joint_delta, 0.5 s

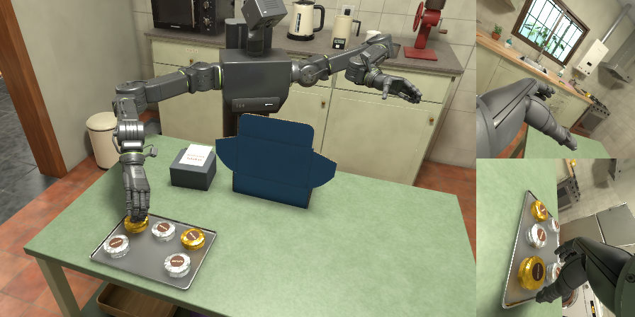R joints 92 59 -86 71 80 -49 -21, 671 -422 64, 26 -32 -91, 87 49 8, 74, tips 13 -4 104, 18 83 105, 3 83 105, -10 83 102, -22 81 89. L joints 8 108 8 138 -151 73 -11, 497 367 274, 96 -18 -21, -21 -97 -10, 81, tips 13 10 103, 18 -89 104, 3 -89 105, -11 -90 102, -24 -88 86. Torso joints 570. Base. Camera 1372 -254 697, -81 12 -57, 14 99 2

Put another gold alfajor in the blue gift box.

R451503496504481551514501i500501500m500500500r500500500l500502499 B500500500
